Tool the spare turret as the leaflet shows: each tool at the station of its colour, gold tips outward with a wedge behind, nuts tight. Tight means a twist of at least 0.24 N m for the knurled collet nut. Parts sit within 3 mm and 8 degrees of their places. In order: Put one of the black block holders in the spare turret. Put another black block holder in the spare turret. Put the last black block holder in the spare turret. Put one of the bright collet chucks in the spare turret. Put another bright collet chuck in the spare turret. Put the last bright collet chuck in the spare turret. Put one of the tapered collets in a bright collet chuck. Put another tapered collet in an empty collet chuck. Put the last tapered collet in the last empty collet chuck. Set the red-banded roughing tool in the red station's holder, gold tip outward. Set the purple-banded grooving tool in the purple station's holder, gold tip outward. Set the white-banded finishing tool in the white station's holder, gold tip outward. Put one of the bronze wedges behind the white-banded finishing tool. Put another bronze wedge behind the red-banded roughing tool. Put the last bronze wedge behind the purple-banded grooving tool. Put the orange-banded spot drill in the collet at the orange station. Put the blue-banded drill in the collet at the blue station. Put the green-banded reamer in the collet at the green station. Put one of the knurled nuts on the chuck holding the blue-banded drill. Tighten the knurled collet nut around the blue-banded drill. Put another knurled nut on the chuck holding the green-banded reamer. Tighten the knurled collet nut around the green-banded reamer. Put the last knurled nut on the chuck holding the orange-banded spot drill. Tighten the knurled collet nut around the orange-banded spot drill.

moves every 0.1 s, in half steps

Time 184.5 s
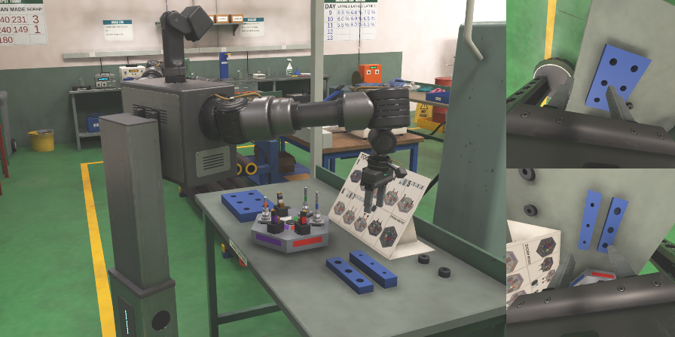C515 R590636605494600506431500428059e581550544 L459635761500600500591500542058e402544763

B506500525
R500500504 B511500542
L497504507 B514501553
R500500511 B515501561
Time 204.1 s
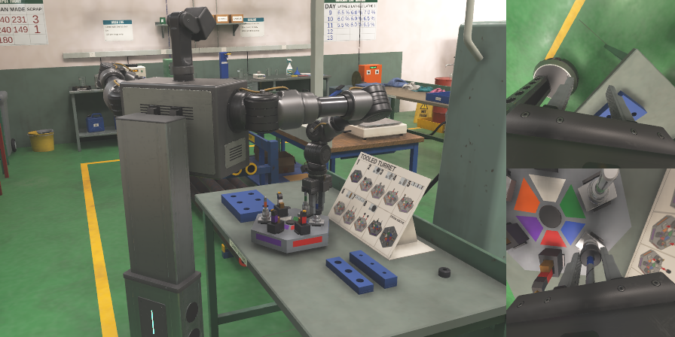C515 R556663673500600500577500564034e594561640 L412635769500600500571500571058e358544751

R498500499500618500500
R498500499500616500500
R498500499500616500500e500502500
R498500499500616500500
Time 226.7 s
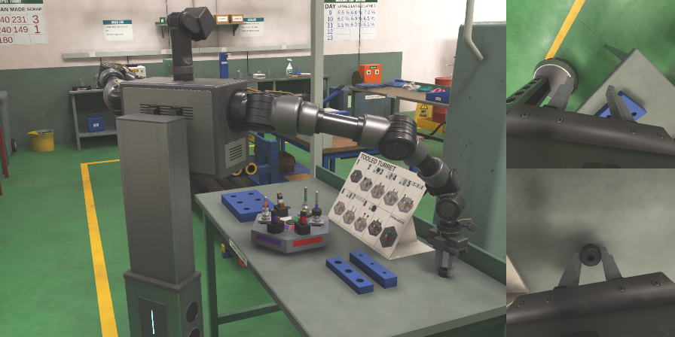C515 R646688599499600500550500414034e600577586 L412635769500600500571500571058e358544751

hold
R500486500
R500464500
R500432500
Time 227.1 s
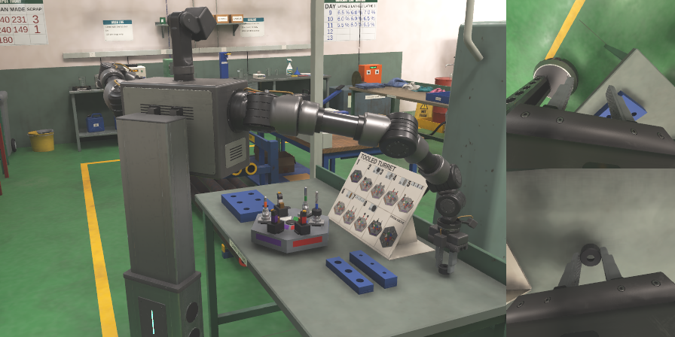C515 R646684599499600500550500414034e600575584 L412635769500600500571500571058e358544751

R498402499
R496382500
R491376505500496500500
R480384520500484500500
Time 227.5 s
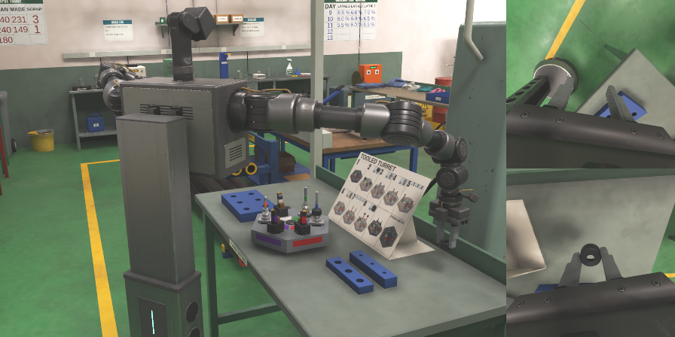C515 R645665599500600500551500414034e598564574 L412635769500600500571500571058e358544751

R461398540500468500500
R439418561499452502500
R424438574499440502500
R416458583499434502500
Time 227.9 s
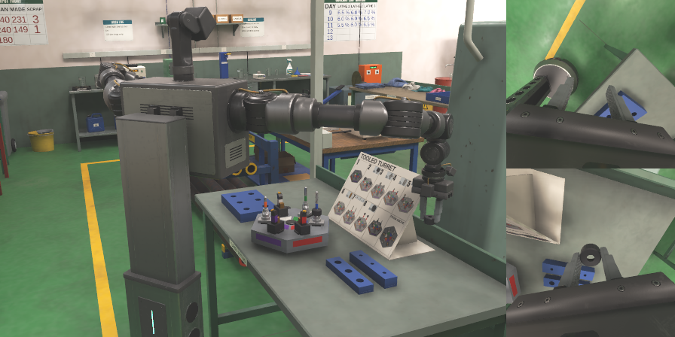C515 R633647611500600500577500436034e596561567 L412635769500600500571500571058e358544751

R412474586499430502500
R410484587499428502500
R409488589499428502500
R409488589499428502500e516486553
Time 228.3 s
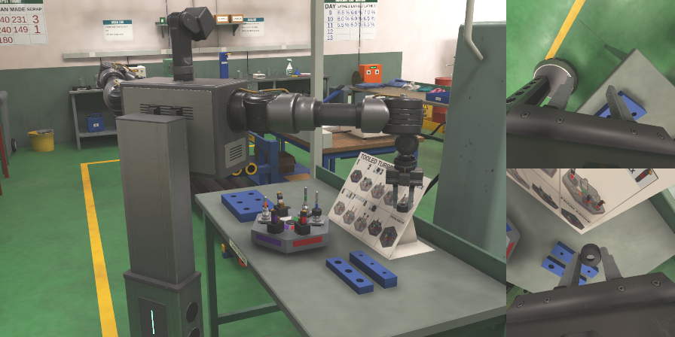C515 R617643628500600499597500477034e598559572 L412635769500600500571500571058e358544751

R409488589500428500500e516482564
R408488591500428500500e517478575
R409490589499428502500e516476583
R410488587499428502500e512466597
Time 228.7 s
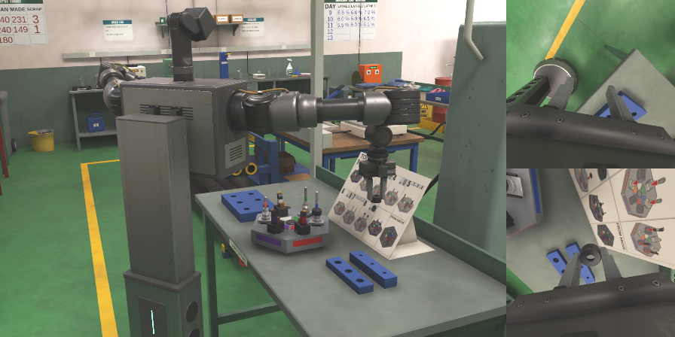C515 R599641645501600499597499526034e601555586 L412635769500600500571500571058e358544751

R410488587499428502500e508462602
R410486587499428502500e502464610
R410490585499430502500e494474613
R410486587501430503500
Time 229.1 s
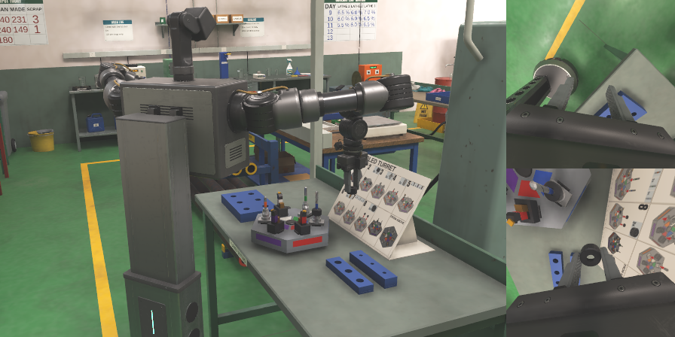C515 R582639662501600499574500567034e602549607 L412635769500600500571500571058e358544751

R410488587499428502500
R410486587500428500500
R412488586500430500500
R410488585502430501500e456478616
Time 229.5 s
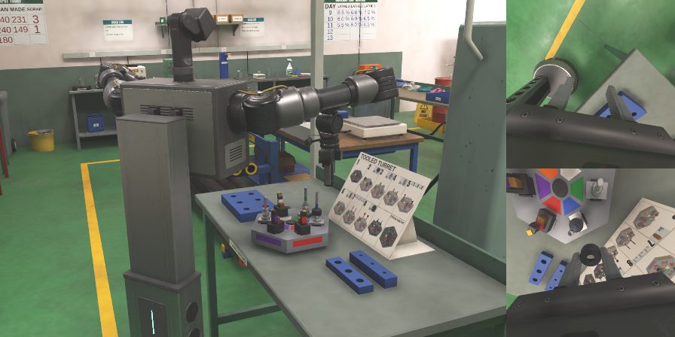C515 R565637678501600499534501594034e597546630 L412635769500600500571500571058e358545751

R412488586499430502500e451478612
R419496580500436500500
R428510569500444500500
R449522547502460501500
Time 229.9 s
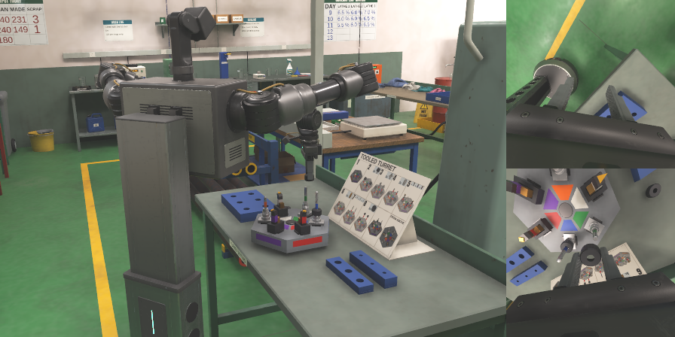C515 R549637693502600499493501600034e587543651 L412635769500600500571500571058e358544751

R474528524502478501500
R496526505
R503514499
hold
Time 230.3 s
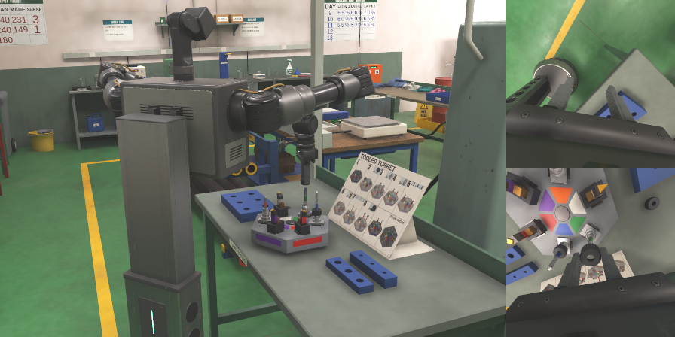C515 R548641695501600500487500599034e584547656 L412635769500600500571500571058e358544751

hold
hold
R498506499
R500516500499500502500
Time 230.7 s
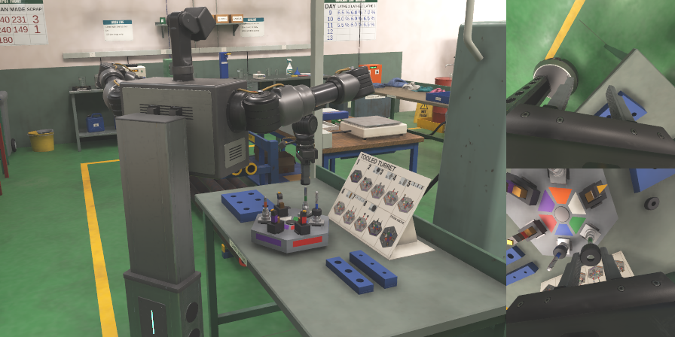C515 R547642695501600500487500599034e585547656 L412635769500600500571500571058e358544751

R501530498
R503538499
R501544498
R500544500
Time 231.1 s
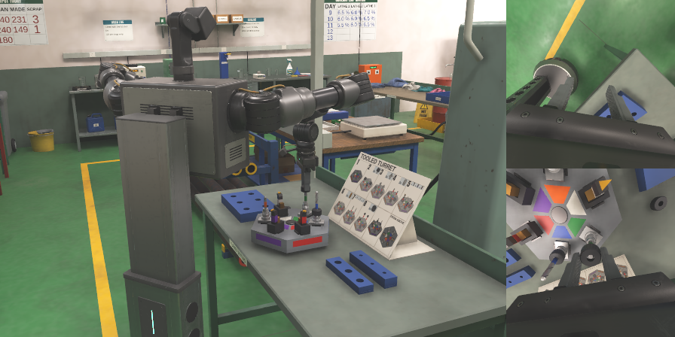C515 R548649695500600499487501599034e585552656 L412635769500600500571500571058e358544751

R497542501
R498542499
R501542498
R501542498
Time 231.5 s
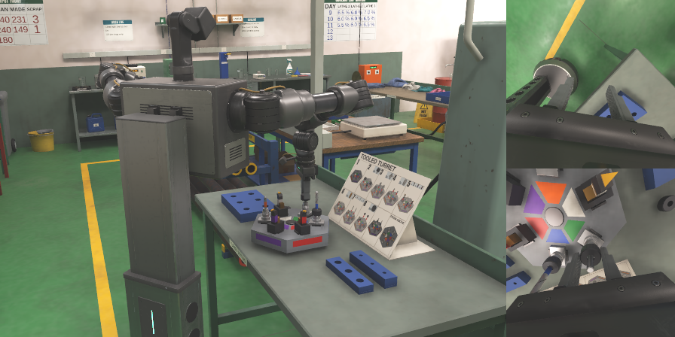C515 R548658695500600499487501599034e584558658 L412635769500600500571500571058e358544751

R500538500
R500530500
R500516500
R498506499
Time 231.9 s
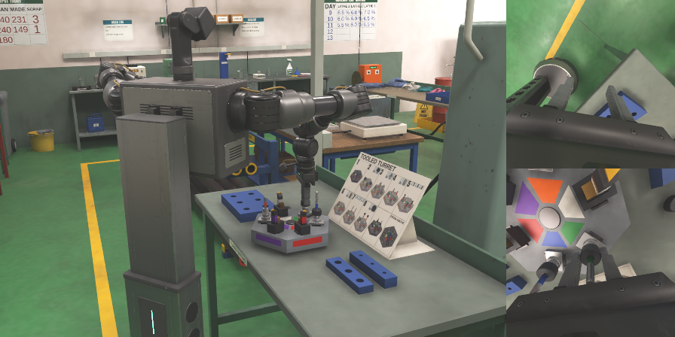C515 R548663695501600500487500599034e584562658 L412635769500600500571500571058e358544751

hold
hold
R500504500500544500500e500502500
R500504500500588500500
R500504500500616500500
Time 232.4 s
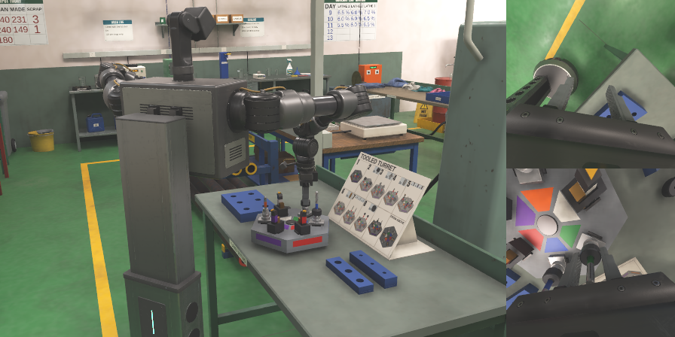C515 R548663695501600500503500600034e584563658 L412635769500600500571500571058e358544751

R500504500501618498500
R500504500501620498500
R500504500501620498500
R500504500501620498500
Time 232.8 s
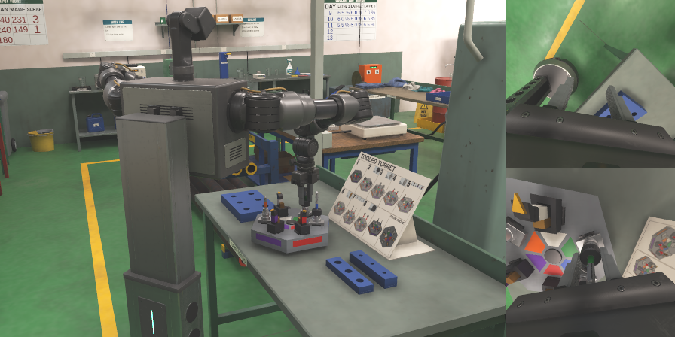C515 R548663695501600499573500568034e585567657 L412635769500600500571500571058e358544751

R500504500501618498500e502514494
R500504500501620498500
R500504500501620498500e499496502
R500504500501620498500
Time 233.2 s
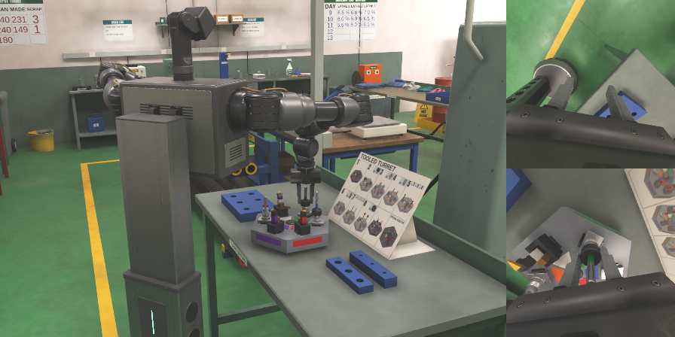C515 R548663695500600499599500487034e585569656 L412635769500600500571500571058e358544751

R500504500502620496500
R500504500501618498500e496504505
R500504500501618498500e498490506
R500504500501620498500
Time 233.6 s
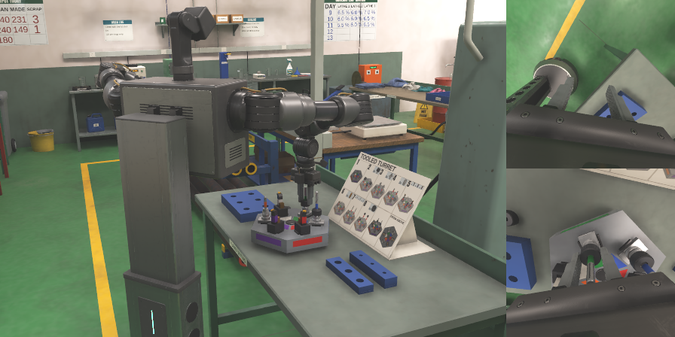C515 R548663695500600500561500421034e585568656 L412635769500600500571500571058e358544751

R500504500499620497500
R500504500498618499500e495500507
R500504500500618500500
R500504500500618500500e500500500
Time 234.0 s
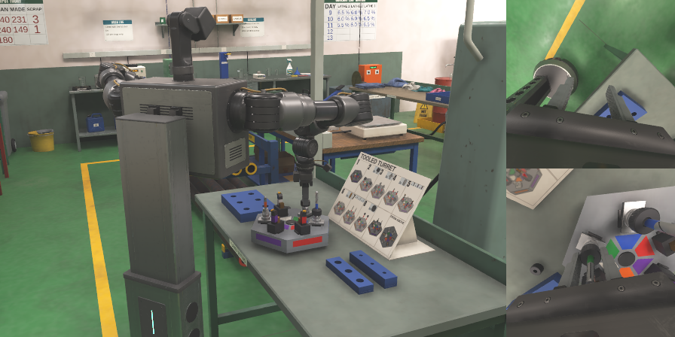C515 R547663695501600500496500400034e585568656 L412635769500600500571500571058e358544751

R500504500500620500500e501506498
R500504500500620500500e498494504
R500504500500618500500
R500504500500618500500
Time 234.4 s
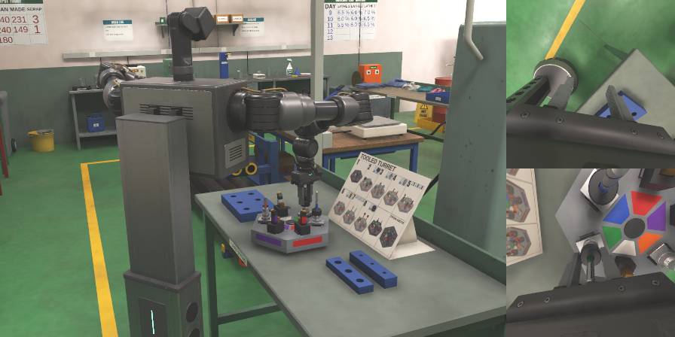C515 R548663695501600500420500440034e585568656 L412635769500600500571500571058e358544751

R500504500500620500500e500500500
R500504500501620498500e498492504
R500504500501612498500
R500504500500576500500
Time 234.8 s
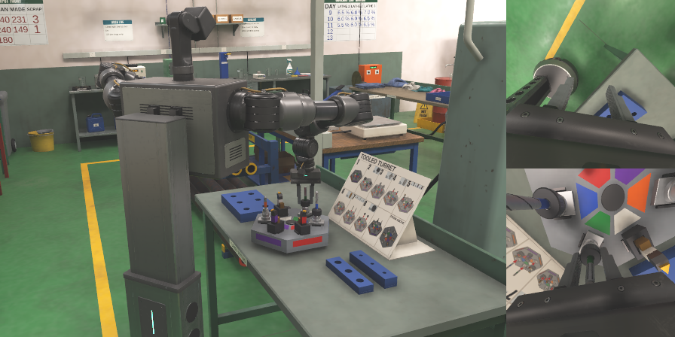C515 R547663695501600500401501513034e585568656 L412635769500600500571500571058e358544751

hold
R500504500500508500500
hold
hold
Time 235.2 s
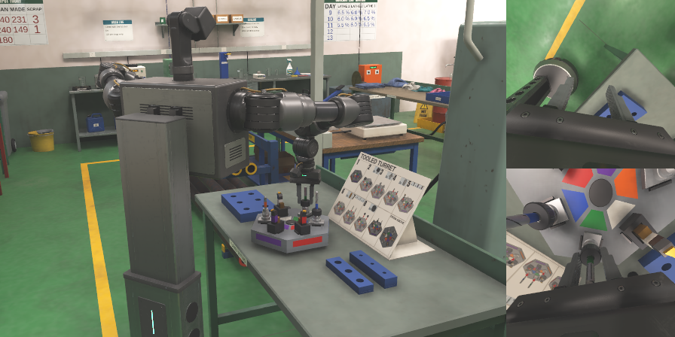C515 R548663695500600500404500528034e585569656 L412635769500600500571500571058e358544751

R500504500498500499511
hold
hold
hold
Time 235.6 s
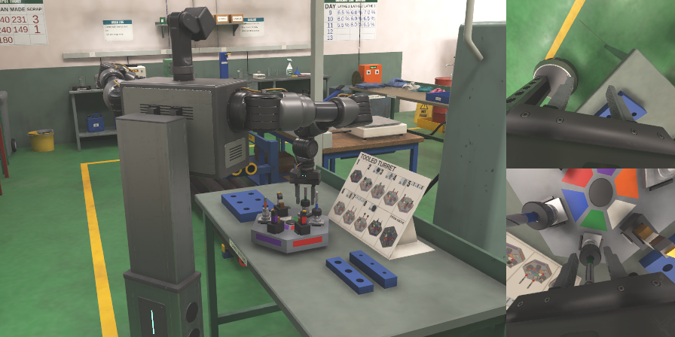C515 R548663695501600499404501528045e585569656 L412635769500600500571500571058e358544751

R501498498500476500500
R501498498500434500500e498486506
R500500500500398500500
R500500500500382500500
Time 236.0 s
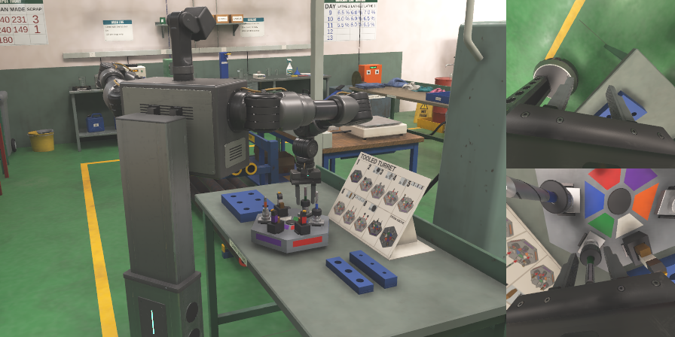C515 R548663695501600499400501491045e584567657 L412635769500600500571500571058e358544751

R500500500499378502500e498482506
R500500500499380502500
R500498500499380502500
R498500499500380500500e493480510
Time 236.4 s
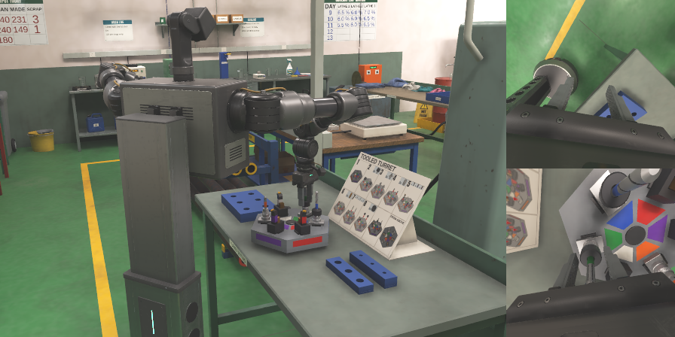C515 R548663695500600499446500416045e584564658 L412635769500600500571500571058e358544751

R500500500500380500500
R500500500500380500500
R501500498499380502500e495480507
R500498500499380502500
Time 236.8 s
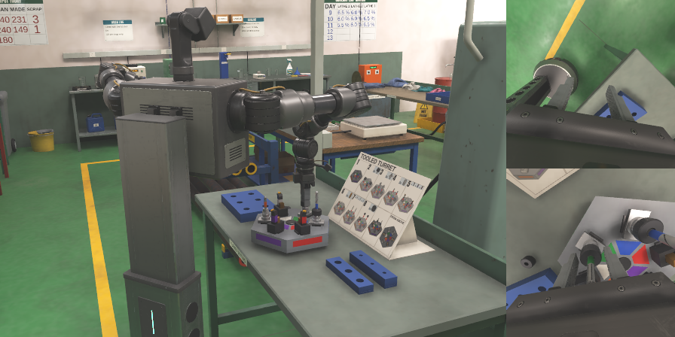C515 R548663695501600500523499403045e583561659 L412635769500600500571500571058e358544751

R500498500500378500500
R500500500500380500500
R500500500500380500500
R500500500497380501500e502498501
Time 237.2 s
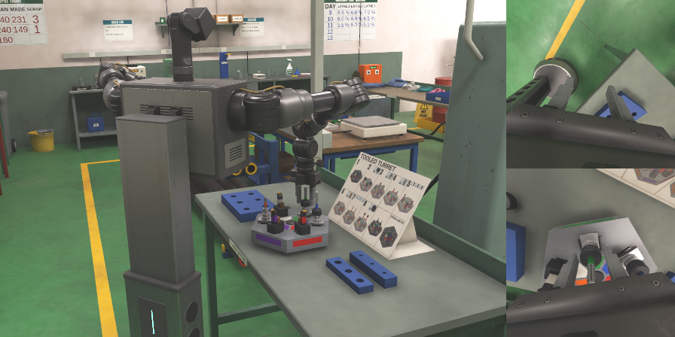C515 R548663695501600500586499450045e582557661 L412635769500600500571500571058e358544751

R500500500499380502500
R501500498499380502500e501504498
R501500498500378500500
R500500500500378500500
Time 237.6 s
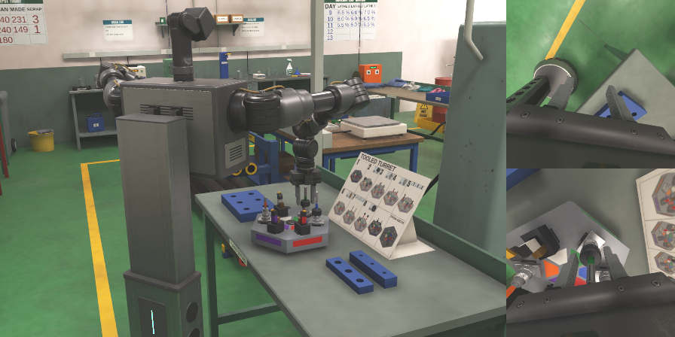C515 R548663695501600499596499528045e582557661 L412635769500600500571500571058e358544751

R500500500500378500500e500502500
R500500500499380502500
R501500498499380502500
R500500500499380502500e503504497
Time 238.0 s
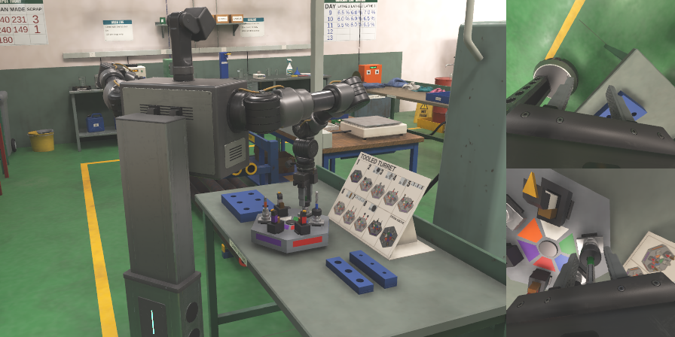C515 R548663695500600499546500589045e581557661 L412635769500600500571500571058e358544751

R500498500500404500500
R500500500500446500500
hold
hold
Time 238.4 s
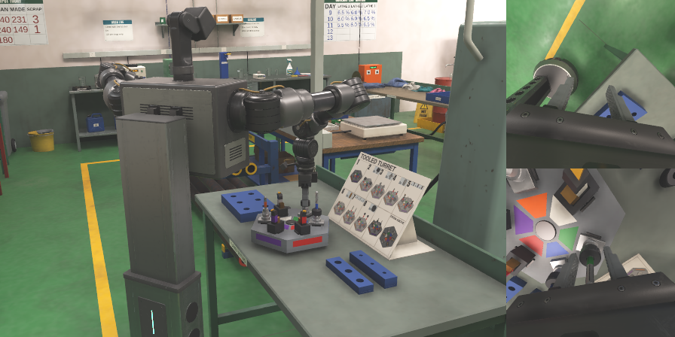C515 R548663695501600500514500599045e582557661 L412635769500600500571500571058e358544751

hold
R501500498500500500460
R501500498500500500460
R501500498500500500460
R500500500500500500490
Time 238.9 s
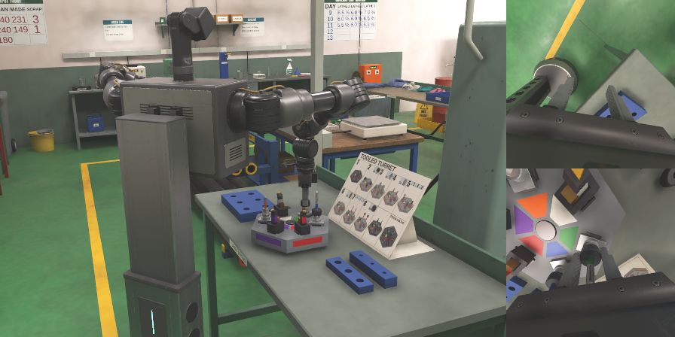C515 R548663695501600500514500599035e582557661 L412635769500600500571500571058e358544751

R500500500500524500490
R500500500500568500490
R500500500501602498500
R500500500501616498500
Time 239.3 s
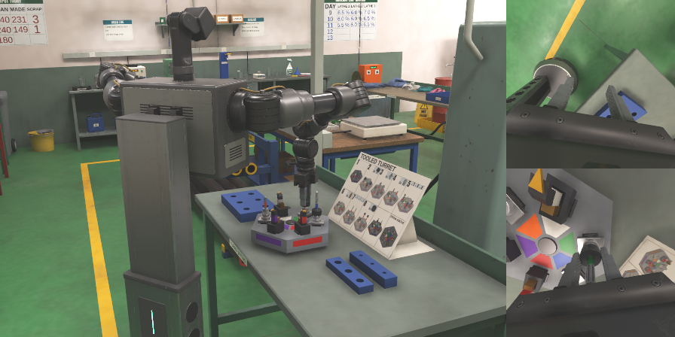C515 R548663695501600499557500582035e582559660 L412635769500600500571500571058e358544751

R500500500501620498500
R500500500501620498500
R500500500501622498500
R500500500501620498500
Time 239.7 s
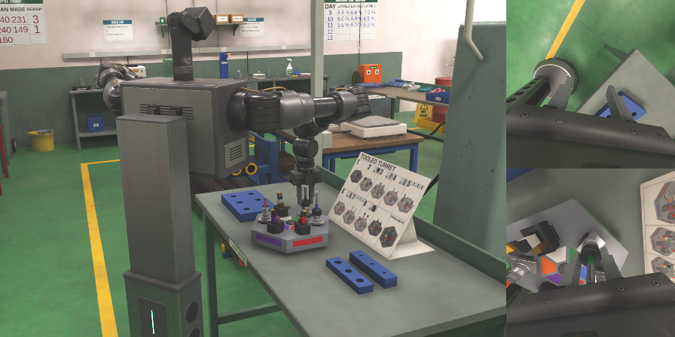C515 R547663695500600499599500516035e584564658 L412635769500600500571500571058e358544751

R500500500501620498500e502516496
R500500500501620498500
R500500500501620498500
R500500500501622498500
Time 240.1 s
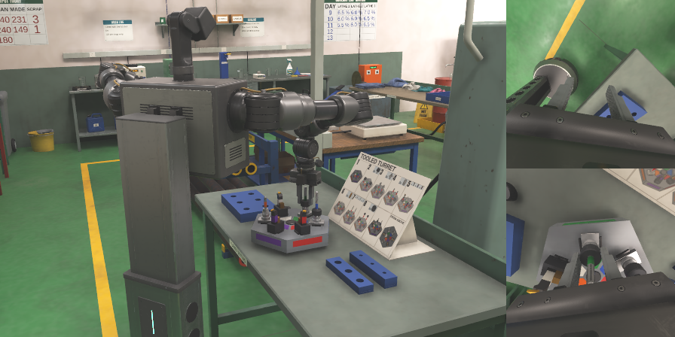C515 R547663695500600499586500448035e585567656 L412635769500600500571500571058e358544751

R500500500501620498500e502514494
R500500500501620498500
R500500500501620498500e498492504
R500500500499622497500
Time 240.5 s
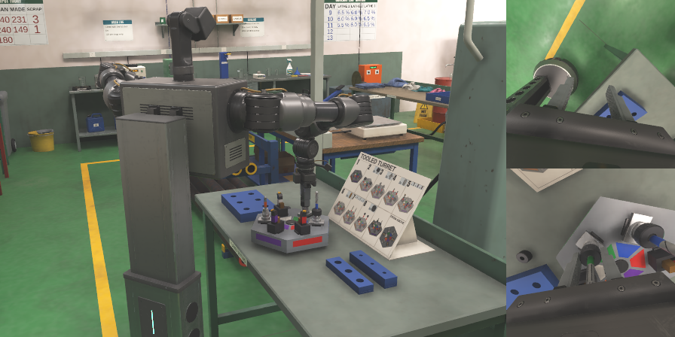C515 R547663695500600500512500401035e585569655 L412635769500600500571500571058e358544751

R500500500499620497500
R500500500499620497500e499498502
R501500498500620500500e498490504
R501500498500618500500
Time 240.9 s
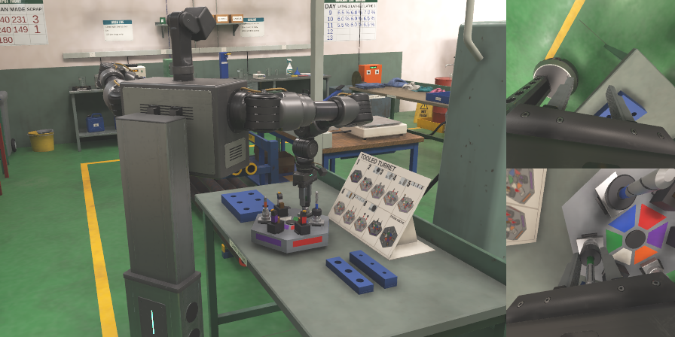C515 R547664695501600500437500423035e585569656 L412635769500600500571500571058e358544751

R500500500500620500500e502508496
R500500500500620500500e499498502
R500500500500620500500
R500500500500620500500e500500500
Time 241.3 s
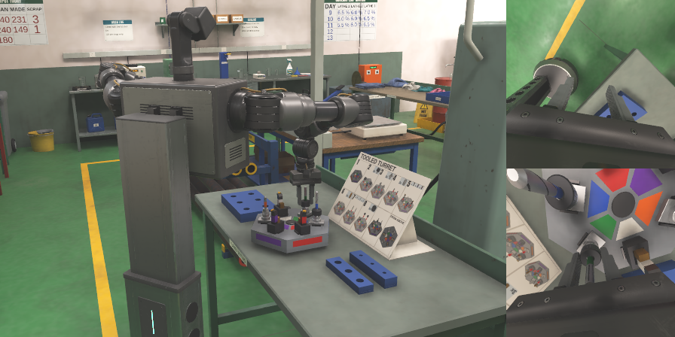C515 R548664695501600500400501492035e585569656 L412635769500600500571500571058e358544751

R500500500500596500500
R500500500500554500500
hold
hold
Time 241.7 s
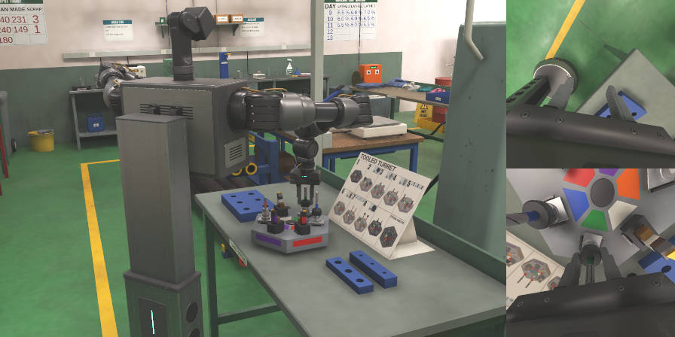C515 R548664695500600500403500525035e585570655 L412635769500600500571500571058e358544751

hold
R500500500500500500511
hold
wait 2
R500500500500476500500
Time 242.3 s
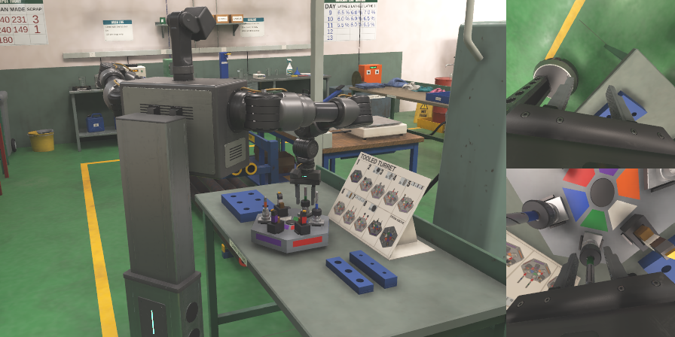C515 R548664695500600500403500525046e585570655 L412635769500600500571500571058e358544751

R498500499500432500500
R501500498500396500500
R501500498498382499500e496480509
R500498500498382499500
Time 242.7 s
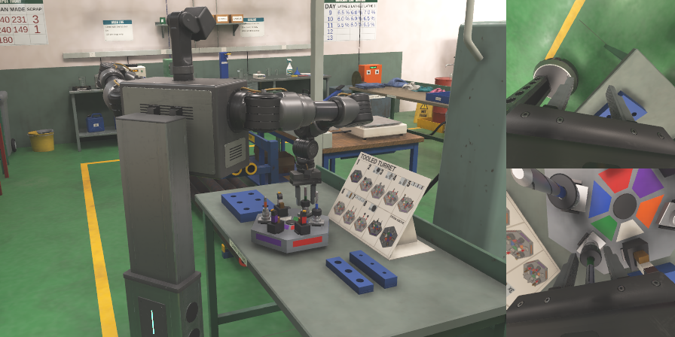C515 R548664695501600500405501469046e585568656 L412635769500600500571500571058e358544751

R500498500499380502500
R500500500499380502500
R500500500500380500500e493480510
R500500500500380500500
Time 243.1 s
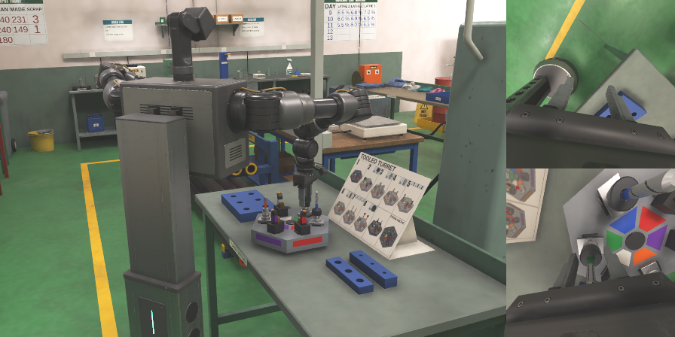C515 R548664695501600499456500410046e584565658 L412635769500600500571500571058e358544751

R500498500499380502500
R500500500499380502500
R500500500500380500500e493476512
R500500500500380500500
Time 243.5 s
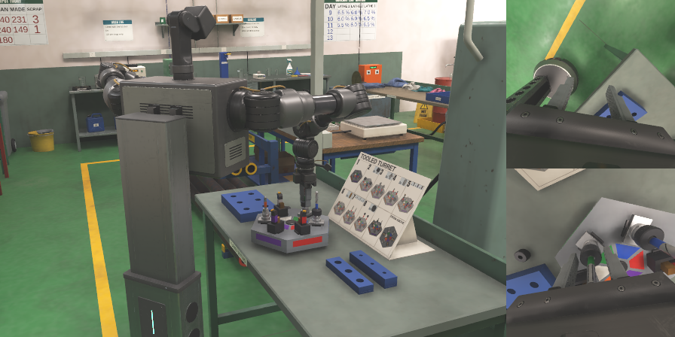C515 R547664695500600499534499406046e583561659 L412635769500600500571500571058e358544751

R501498498500380500500
R498498499499380502500
R498500499499380502500e499494502
R500500500500380500500
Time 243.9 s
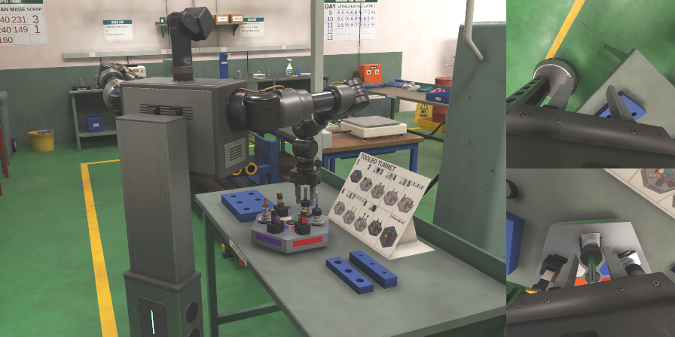C515 R547664695500600499591499459046e582558661 L412635769500600500571500571058e358544751

R503500499500380500500
R501500498500380500500e501504498 Le500498500
R500500500499380502500
R500500500499380502500
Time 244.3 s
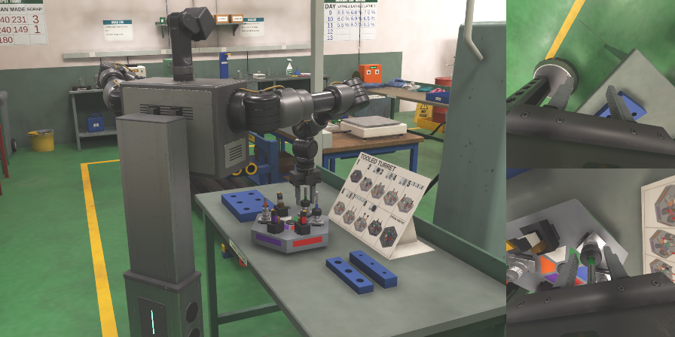C515 R547664695501600500592500538046e582558661 L412635769500600500571500571058e358544751

R502500501500380500500e500502500
R500500500500378500500
R500500500500380500500
R501500498497404501500
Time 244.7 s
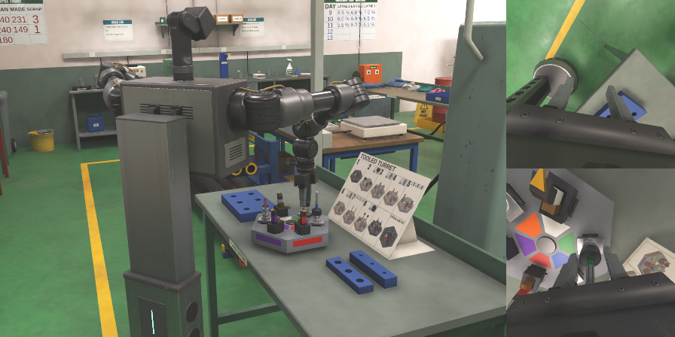C515 R548664695501600500537500593046e581557661 L412635769500600500571500571058e358544751

R498498499500446500500
hold
R500500500500498500500
hold
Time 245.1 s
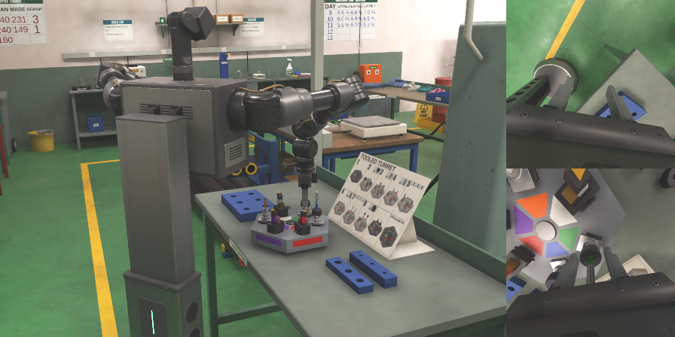C515 R547664695501600500514500599046e581556662 L412635769500600500571500571058e358544751

hold
R500500500500500500460
R498500499500500500460
R498500499500500500460
